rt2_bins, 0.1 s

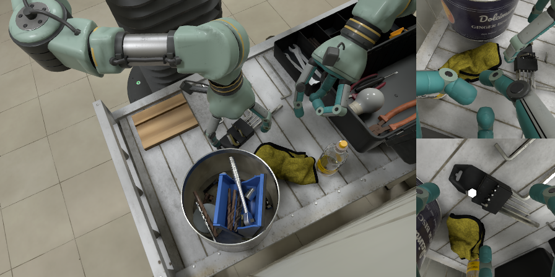R 581 -14 77, 5 8 -100, -28 96 7, 109, tips 0 -65 147, 54 31 147, -53 30 146. L 651 95 137, 20 -70 -69, -70 -59 40, 9, tips 0 0 147, 16 -10 108, -16 -10 108. Base. Camera 858 -147 643, -43 9 -90, 44 89 -12

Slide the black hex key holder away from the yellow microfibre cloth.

0 128 128 126 128 128 128 92 128 131 128 125 127 128 130 127 128 128 128 128 122 158 156 238 128 128 128 128 128 128 128 128 128 128 128 128
